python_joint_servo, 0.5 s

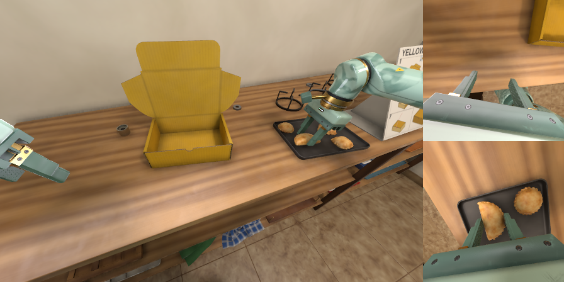R joints 123 69 -104 96 -110 104 -97, 540 -391 33, 0 14 -99, 100 1 0, 46. L joints 151 67 -101 134 -106 116 19, 408 262 160, 17 0 -99, -16 -99 -3, 70. Torso joints 155. Base. Camera 237 -12 367, 70 -11 -70, -15 -99 0
right.servo_j([2.150, 1.199, -1.812, 1.672, -1.922, 1.815, -1.694])
right.gripper.move(0.046)
left.servo_j([2.632, 1.161, -1.761, 2.345, -1.853, 2.031, 0.333])
left.gripper.move(0.070)
torso.move(0.155)
base.move(0.000, 0.000, 0.000)

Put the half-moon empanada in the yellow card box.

right.servo_j([2.238, 1.183, -1.799, 1.647, -1.943, 1.948, -1.755])
right.gripper.move(0.042)
